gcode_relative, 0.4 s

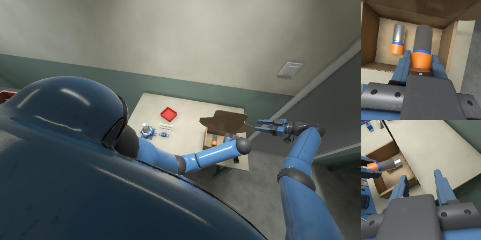R 672 -141 215, 0 82 -57, 100 0 0, 50. L 513 -38 132, 44 18 -88, 37 -93 0, 38. Base. Camera 87 40 849, 45 31 -84, 57 -82 0

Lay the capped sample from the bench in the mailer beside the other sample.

T2 G91 G1 X25.4 Y11.4 Z-52.7 A-4.5 B11.3 C-0.5 S28.0
